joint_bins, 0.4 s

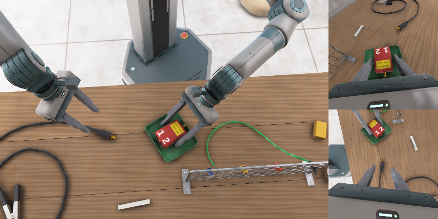R joints 35 123 -50 118 123 -52 -39, 367 -584 146, 29 20 -93, 56 -83 0, 59. L joints 75 -10 -86 75 84 -46 -14, 522 -388 28, -6 -72 -69, -100 9 0, 78. Torso joints 599. Camera 742 -583 922, -31 23 -92, 61 79 -1

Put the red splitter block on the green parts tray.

128 128 128 128 128 128 128 117 131 132 128 134 129 127 131 155 128
